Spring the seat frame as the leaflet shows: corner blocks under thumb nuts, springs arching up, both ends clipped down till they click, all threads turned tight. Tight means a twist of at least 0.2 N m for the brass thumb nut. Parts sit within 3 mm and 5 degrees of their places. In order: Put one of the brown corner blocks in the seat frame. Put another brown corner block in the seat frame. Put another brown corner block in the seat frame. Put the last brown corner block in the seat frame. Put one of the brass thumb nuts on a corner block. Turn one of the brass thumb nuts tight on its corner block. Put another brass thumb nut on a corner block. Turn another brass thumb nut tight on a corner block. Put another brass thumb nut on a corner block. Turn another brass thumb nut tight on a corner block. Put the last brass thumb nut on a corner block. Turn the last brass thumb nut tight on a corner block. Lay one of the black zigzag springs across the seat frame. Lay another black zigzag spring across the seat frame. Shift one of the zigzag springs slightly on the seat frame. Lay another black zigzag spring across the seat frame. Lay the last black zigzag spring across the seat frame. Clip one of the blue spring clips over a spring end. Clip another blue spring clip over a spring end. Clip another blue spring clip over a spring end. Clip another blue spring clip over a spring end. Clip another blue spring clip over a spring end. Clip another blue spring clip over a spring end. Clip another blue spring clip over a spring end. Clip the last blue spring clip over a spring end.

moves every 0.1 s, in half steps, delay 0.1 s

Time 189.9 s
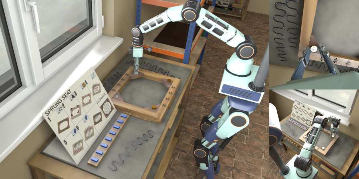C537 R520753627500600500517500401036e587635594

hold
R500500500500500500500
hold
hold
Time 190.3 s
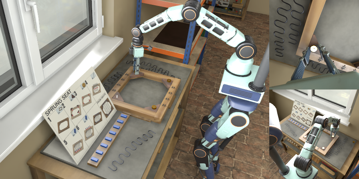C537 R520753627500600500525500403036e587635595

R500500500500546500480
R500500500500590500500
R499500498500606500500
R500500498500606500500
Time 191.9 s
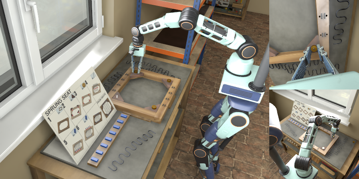C537 R521753627500600500404500529026e582641580

R499500496500562500500
R499500496500560500500
R499500498500546500500
R502500500500530500500
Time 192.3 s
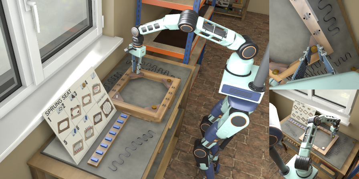C537 R520753627500600501428500569026e581643578

R502500500500522500500
R502500500500520500500
R502500500500520500500
R502500500500520500500e498506491
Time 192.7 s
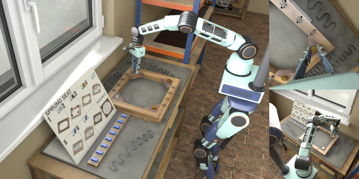C537 R520753627500600501444500583024e581644577

R502500499500522500500
R502500499500522500500
R502500499500522500500
R500500500500496500500
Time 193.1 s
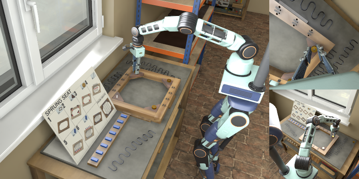C537 R520753627500600501457499590024e581644575

hold
R500500500500492500500
hold
hold
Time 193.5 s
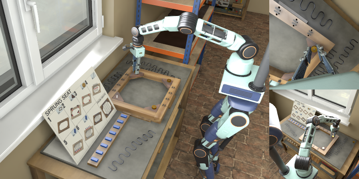C537 R520753627500600501455499589024e581644576

R500500500500508500500
R500500500500518500500
R500500500500516500500
R500500500500508500500
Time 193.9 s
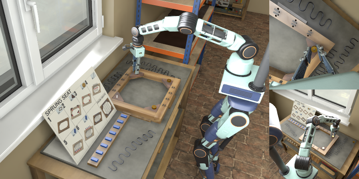C537 R520753627500600501459499591024e581644575

hold
hold
R502500500500504500512
hold
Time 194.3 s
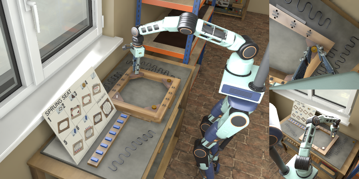C537 R520753627500600501462499592024e581645575

hold
hold
hold
hold
R500486500
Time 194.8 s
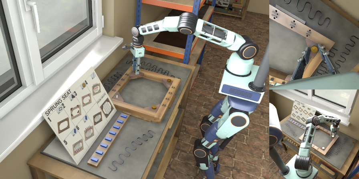C537 R520753627500600501463499593036e581645575

R499470504500496500506
R503454519502480499500
R506448541507462498500
R508460566509440498500
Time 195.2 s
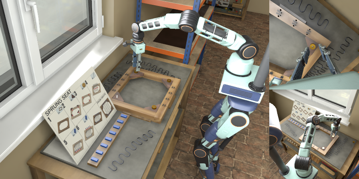C537 R521746630500600502454498589042e582641576

R511482587511422497500
R512496598516414496500
R511500596516412496500e505498545
R511498594516412496500e507496547
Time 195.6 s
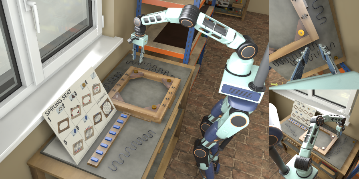C537 R523742652498599512409493540042e584638587

R512500598516410496500e512492557
R510502599514410495500e516496566
R507506601513414497500
R498522605513422497500
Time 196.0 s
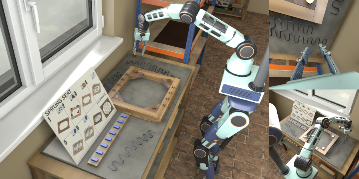C537 R525742671492598518402496481042e586638597

R490536605513432497500
R481550590509454498500
R476552568504474501500
R479542542
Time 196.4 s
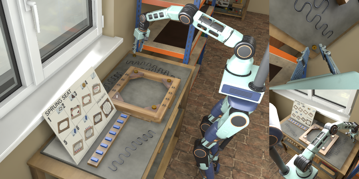C537 R522751692486597520419500441042e589648616

R485530525
R491514510502500500500
hold
hold
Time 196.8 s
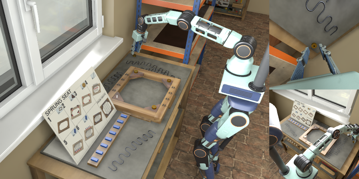C537 R520756696485597520421501439042e589660623

hold
R498510501500500502500
R497520503
R497526505
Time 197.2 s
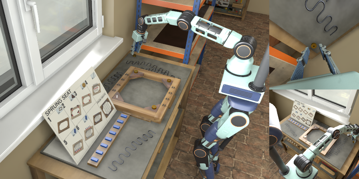C537 R520757697484597520421500439042e589660623

R495526505
R495524505
R497518503
R500510502
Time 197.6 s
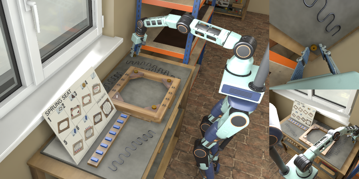C537 R519763698484597520421500439042e590667625

hold
hold
R500500500500500500478
hold
hold
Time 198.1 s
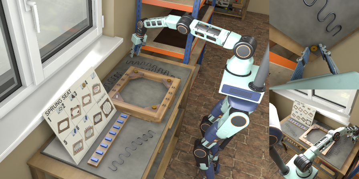C537 R519763698484597520421500439034e590667626

hold
hold
hold
R500500500500500500492
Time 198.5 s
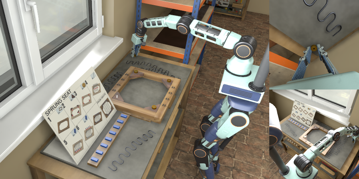C537 R519763698484597520421500439026e590667626

hold
hold
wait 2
R500488498
R504470493
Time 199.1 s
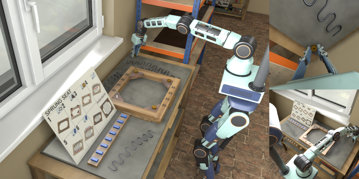C537 R519763698484597520421500439026e590666625

R515446475
R523432452500498500500
R518434422498486500500
R507448401499470498500
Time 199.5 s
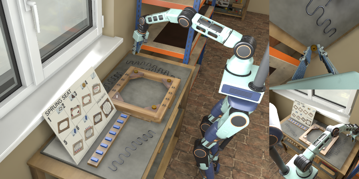C537 R521753693483596521421499438026e589651619

R492468386499456498500
R481484382499448498500e509444455
R473494380500444498500
R469496379500442500500
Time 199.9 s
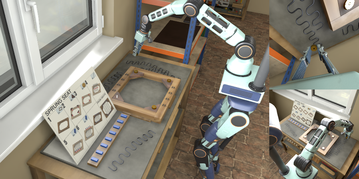C537 R520745669478596514443499418026e592633608

R471498381498442500500
R469498381498442500500
R469498379500442500500
R471496379500442500500
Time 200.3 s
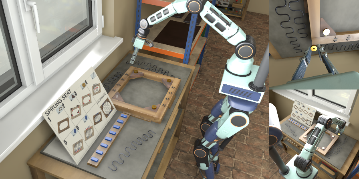C537 R514744642474596504485500401026e594626602

R471498381498442500500
R469498379498442500500
R469498379500442500500
R471498379500442500500
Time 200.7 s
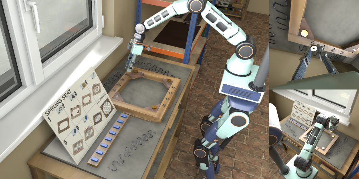C537 R506744612476597491534500406026e592626596

R471498379498442500500
R471498381498442501500e479526470
R471500379500444502500e474532463
R470502383500448500500
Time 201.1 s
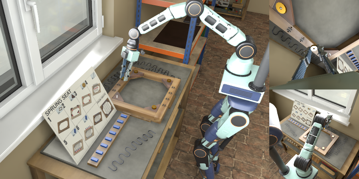C537 R501743588481596482568500426026e589630592

R471508394500458500500
R473514413500472502500
R480514439498484501500
R487510464
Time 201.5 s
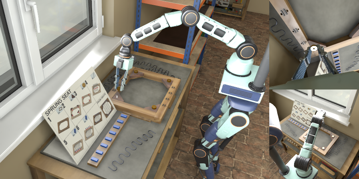C537 R494745563488597477588500453026e582641582

R493506486500498502500
hold
hold
hold
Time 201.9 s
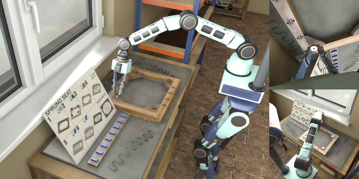C537 R493747560488596477589500455026e582642581

hold
R500500500
R500504500
R500508498500502498500
R499512498
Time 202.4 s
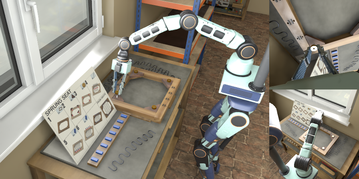C537 R493747560488596476589500454026e582642582

R498512500
R500512500
R500510500
R500512500
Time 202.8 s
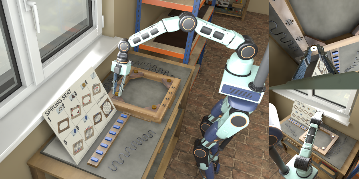C537 R493750560488597477589500454026e581645581

R500512500
R500510500
R502510500
R500500500
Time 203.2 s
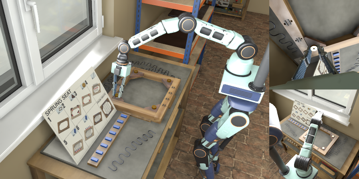C537 R493752560488597477589500454026e580646581

hold
hold
hold
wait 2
R500500500500500500512
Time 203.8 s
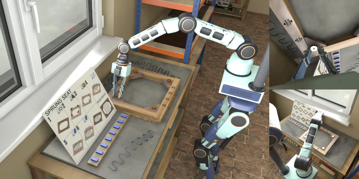C537 R493752560488597477589500454026e580646581

hold
hold
hold
hold
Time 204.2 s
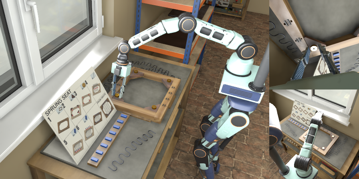C537 R493752560488597477589500454038e580646581

hold
R500500500502488499500
R500498500507474498500
R500498500511460497500
R500498502513450497500
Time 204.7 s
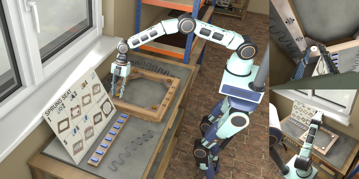C537 R493752560492597479594500466038e579650580

R500500502513448497500
R500500500513448499500
R500500498515446500500
R500500498514446502500
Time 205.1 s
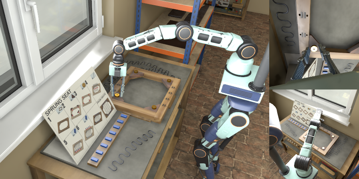C537 R493751561501599487600500506038e577659576

R500502498514446503500
R500502498512450503500
R501502496510458502500
R500502498507468504500
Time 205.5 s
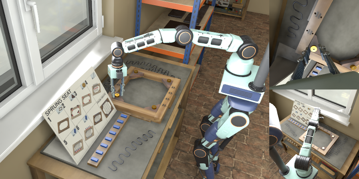C537 R493752560502600496592500540038e576660573

R500500500503484503500
R498500500502494500500
R498500500
hold
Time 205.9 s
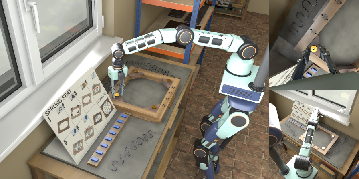C537 R493752560501600500584499554038e577659571

R500500500500510500483
R500500500500548500500
R500500500500588502500
R500500500500604502500
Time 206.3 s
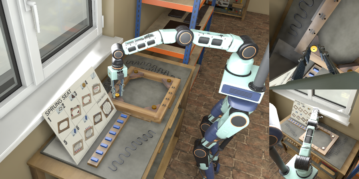C537 R493752560501600500592499540028e577660571

R502500500500608500500
R502500500500610500500
R502500500500610500493
R502500500500608498500
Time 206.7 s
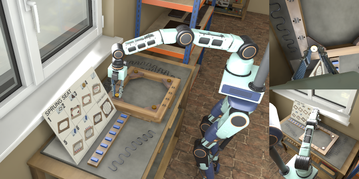C537 R492752560500600500592500460026e577658569

R502500500500610498500
R502500500500612500500
R504500501500610500504
R504500499500608500500
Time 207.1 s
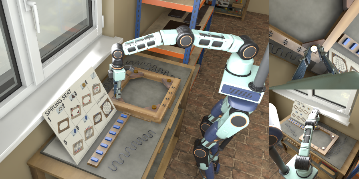C537 R492752560500600500532500405026e577659567

R504500499500610498500
R502500499500612498500
R502500499500608500500
R502500499500608500500
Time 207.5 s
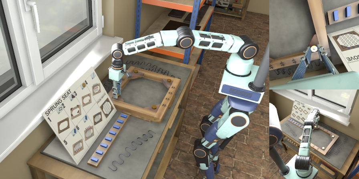C537 R492752560500600500451500413026e577660565

R502500499500610500500
R503498497500610500500
R503500497500610500500
R503500497500608500500
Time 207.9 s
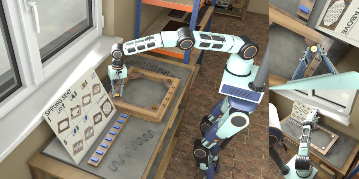C537 R492752560500600500403500478026e578660563

R501500496500610500500
R501498496500612500500
R501498496500602500500
R500498498500562500500
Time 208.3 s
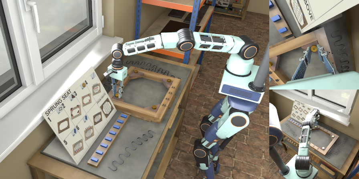C537 R493752560501600500418500557026e578661561

R500498498500520500500
hold
hold
R500498498500454500510
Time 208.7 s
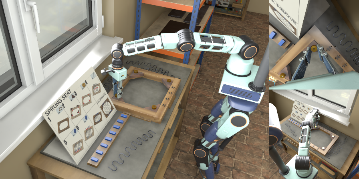C537 R493752560501600500437500578026e578661561

R500498498500408500509e502496499
R500498498500390500500
R500500500500388500500
R500502502498388500500
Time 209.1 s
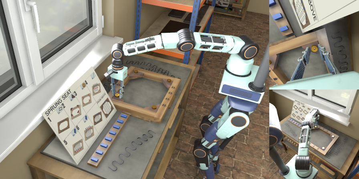C537 R493752559500600501403500523035e578660561

R500502502498390500500
R500500500500392500500
R500498500500390500500
R500500502500390500500
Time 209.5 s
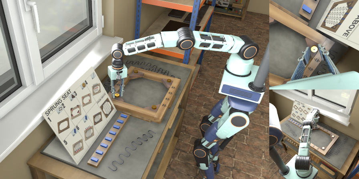C537 R493752560500600500412500452035e578659563

R500500502500390500500
R502500500500392500500
R500500500500392500500
R500500500500392500500
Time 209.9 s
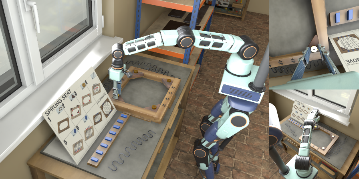C537 R493752560500600500487500401035e577659566

R500500500500390498500
R500498500500388500500
R500500500500390500500
R500500500500392500500
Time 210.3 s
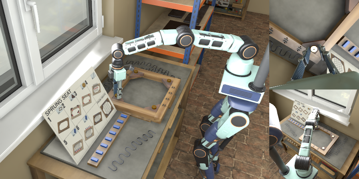C537 R493752560500600500557500418035e577659568

R500500500500392500500
R500500500500390500500
R500500500500392500500
R500502500500390498500
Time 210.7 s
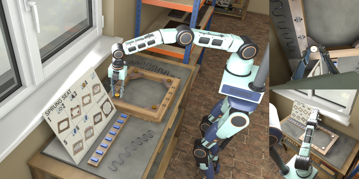C537 R493752560500600500600500497035e577659571

R500500500500390498500
R500500500500390500500
R500500500500406500485
R500500500500482500500
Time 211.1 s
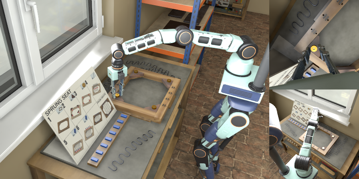C537 R493752560500600500570499571035e577660573

R500502500500566500500
R500500500500604502500
R500500500500610502500
R501500502500610500493
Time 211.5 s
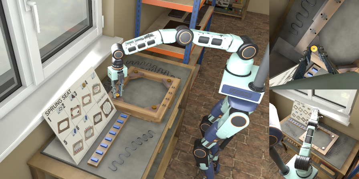C537 R493752560500600500591500542026e577659572

R501500502500608500500e499500481
R502500500500608500500
R502500500502610499504
R502500500502608499500
